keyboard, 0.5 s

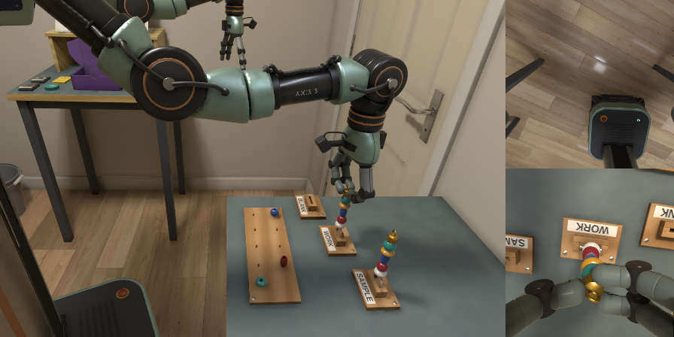R 201 377 528, 0 100 0, -25 0 97, 5, tips 0 -12 129, 12 10 130, -12 11 130. L -53 295 1184, 0 100 0, 46 0 -89, 126, tips 0 75 145, 12 -74 147, -12 -74 147. Base. Camera 502, 2 52 85, 100 -4 0

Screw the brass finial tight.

R> a1 w1 e59 x5 thumb 0 1 0 index 0 -1 0
